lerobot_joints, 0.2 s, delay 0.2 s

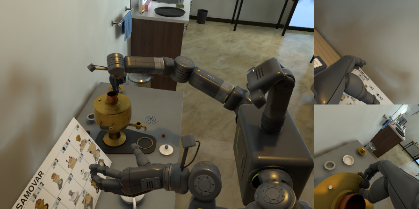R joints 113 24 -93 53 62 -107 96, 659 -310 286, 0 0 -100, 24 -97 0, 29, tips 15 26 124, 24 69 125, 6 71 125, -9 41 57, -22 41 52. L joints 66 46 -8 136 41 -97 117, 491 243 465, 73 -64 -24, -66 -75 -1, 96, tips 15 12 123, 21 -106 124, 4 -106 125, -13 -107 122, -28 -104 102. Torso joints 196. Base. Camera 362 611 921, 8 -80 -60, -99 -14 6
{"right_j1.pos": 113.0, "right_j2.pos": 24.4, "right_j3.pos": -93.4, "right_j4.pos": 53.1, "right_j5.pos": 61.6, "right_j6.pos": -107.2, "right_j7.pos": 96.2, "right_grip.pos": 30, "right_thumb_x.pos": 14.8, "right_thumb_y.pos": 25.8, "right_thumb_z.pos": 124.0, "right_index_x.pos": 24.1, "right_index_y.pos": 68.7, "right_index_z.pos": 124.9, "right_middle_x.pos": 6.3, "right_middle_y.pos": 71.1, "right_middle_z.pos": 125.2, "right_ring_x.pos": -9.1, "right_ring_y.pos": 41.4, "right_ring_z.pos": 56.8, "right_little_x.pos": -22.1, "right_little_y.pos": 40.5, "right_little_z.pos": 52.1, "left_j1.pos": 66.4, "left_j2.pos": 45.7, "left_j3.pos": -7.7, "left_j4.pos": 135.6, "left_j5.pos": 40.8, "left_j6.pos": -96.8, "left_j7.pos": 116.8, "left_grip.pos": 100, "left_thumb_x.pos": 15.1, "left_thumb_y.pos": 12.0, "left_thumb_z.pos": 123.1, "left_index_x.pos": 21.1, "left_index_y.pos": -105.6, "left_index_z.pos": 124.2, "left_middle_x.pos": 4.0, "left_middle_y.pos": -106.2, "left_middle_z.pos": 125.3, "left_ring_x.pos": -12.6, "left_ring_y.pos": -106.9, "left_ring_z.pos": 121.5, "left_little_x.pos": -28.1, "left_little_y.pos": -104.4, "left_little_z.pos": 102.2, "t1.pos": 196.1, "forward.pos": 0.0, "left.pos": 0.0, "turn_left.pos": 0.0}

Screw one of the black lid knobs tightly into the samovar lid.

{"right_j1.pos": 112.2, "right_j2.pos": 42.1, "right_j3.pos": -88.4, "right_j4.pos": 74.4, "right_j5.pos": 66.7, "right_j6.pos": -82.3, "right_j7.pos": 55.5, "right_grip.pos": 34, "right_thumb_x.pos": 15.0, "right_thumb_y.pos": 23.5, "right_thumb_z.pos": 124.2, "right_index_x.pos": 24.1, "right_index_y.pos": 70.0, "right_index_z.pos": 124.9, "right_middle_x.pos": 6.3, "right_middle_y.pos": 71.4, "right_middle_z.pos": 125.2, "right_ring_x.pos": -10.1, "right_ring_y.pos": 40.4, "right_ring_z.pos": 60.8, "right_little_x.pos": -21.1, "right_little_y.pos": 39.1, "right_little_z.pos": 55.6, "left_j1.pos": 66.2, "left_j2.pos": 45.7, "left_j3.pos": -7.8, "left_j4.pos": 135.5, "left_j5.pos": 40.7, "left_j6.pos": -96.7, "left_j7.pos": 116.7, "left_grip.pos": 100, "left_thumb_x.pos": 15.0, "left_thumb_y.pos": 12.0, "left_thumb_z.pos": 123.1, "left_index_x.pos": 21.1, "left_index_y.pos": -105.6, "left_index_z.pos": 124.2, "left_middle_x.pos": 4.0, "left_middle_y.pos": -106.2, "left_middle_z.pos": 125.3, "left_ring_x.pos": -12.6, "left_ring_y.pos": -106.9, "left_ring_z.pos": 121.5, "left_little_x.pos": -28.1, "left_little_y.pos": -104.4, "left_little_z.pos": 102.2, "t1.pos": 196.5, "forward.pos": 0.2, "left.pos": -0.2, "turn_left.pos": 0.0}
